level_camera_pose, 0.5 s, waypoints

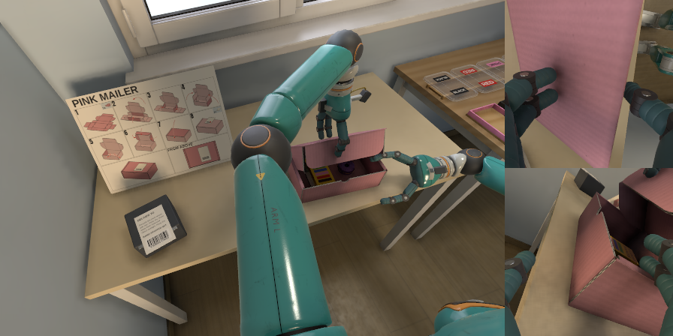R 314 603 414, -99 12 -11, -16 -61 77, 104, tips 0 -62 145, 12 60 147, -12 59 147. L 170 499 469, 4 99 -14, 21 -14 -97, 62, tips 0 41 146, 12 -39 147, -12 -39 147. Base. Camera 657, -6 78 62, 100 8 0
R578651354401512489484439577104t500500500i500500500m500500500 L543625367504599486521486403062t500500500i500500500m500500500 B500500500

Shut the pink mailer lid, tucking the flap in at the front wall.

R587645355401512489484439577094t500507500i500495500m500487500 L543628365501600500521500402046t500494499
